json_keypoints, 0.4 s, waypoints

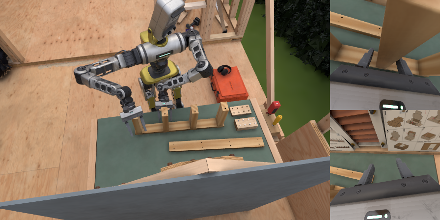R 534 -330 342, 78 0 -62, 0 -100 0, 62. L 410 -136 117, 75 -25 -61, -32 -95 1, 62. Base. Camera 1036 -355 1317, -49 17 -85, 39 92 -4
{"right": {"points": [439.6, -329.5, 416.7, 533.7, -289.0, 342.1, 533.6, -370.6, 342.3]}, "left": {"points": [319.7, -105.3, 190.4, 396.7, -174.5, 117.2, 422.6, -97.1, 116.7]}, "base": [0.0, 0.0, 0.000]}

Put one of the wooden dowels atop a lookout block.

{"right": {"points": [439.4, -329.4, 415.7, 533.5, -288.9, 341.1, 533.4, -370.6, 341.2]}, "left": {"points": [310.4, -102.4, 194.2, 387.3, -171.5, 120.8, 413.1, -94.1, 120.4]}}
